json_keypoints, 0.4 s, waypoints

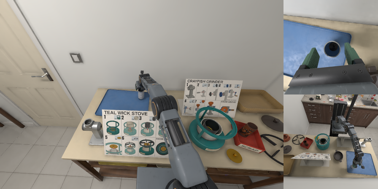R 766 202 145, 52 15 -84, 29 -96 1, 74. Base. Head 2 43. Camera 23 169 751, 73 3 -68, 4 -100 0
{"arm": {"points": [703.1, 184.0, 245.2, 752.2, 247.3, 144.3, 779.3, 157.4, 144.8]}, "base": [0.0, 0.0, 0.000], "head": [0.036, 0.750]}

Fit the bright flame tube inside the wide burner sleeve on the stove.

{"arm": {"points": [703.8, 181.9, 210.9, 758.5, 226.1, 109.9, 774.0, 174.4, 110.2]}}
